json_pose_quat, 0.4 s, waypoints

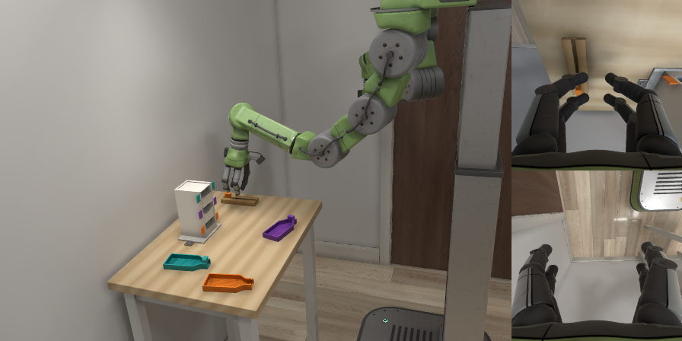R 272 -546 926, 0 0 -100, 0 100 0, 126, tips 18 -74 147, 18 74 147, -18 74 147, -18 -74 147. L 613 96 876, 20 1 -98, 0 100 1, 24, tips 18 20 147, 18 -20 146, -18 -20 146, -18 19 147. Camera -48 1380 1502, 38 -85 -37, -92 -38 -9
{"right": {"position": [0.272, -0.546, 0.926], "rotation": [0.001, 0.000, -1.000, -0.001], "gripper": 0.126, "thumb": [0.018, -0.074, 0.147], "index": [0.018, 0.074, 0.147], "middle": [-0.018, 0.074, 0.147], "ring": [-0.018, -0.074, 0.147]}, "left": {"position": [0.613, 0.096, 0.876], "rotation": [0.099, 0.001, 0.995, 0.005], "gripper": 0.024, "thumb": [0.018, 0.020, 0.147], "index": [0.018, -0.020, 0.146], "middle": [-0.018, -0.020, 0.146], "ring": [-0.018, 0.019, 0.147]}}

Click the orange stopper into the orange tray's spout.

{"right": {"position": [0.271, -0.547, 0.926]}, "left": {"position": [0.682, 0.054, 0.877], "rotation": [0.103, 0.002, 0.995, 0.002], "gripper": 0.025, "thumb": [0.018, 0.019, 0.146], "ring": [-0.018, 0.020, 0.146]}}
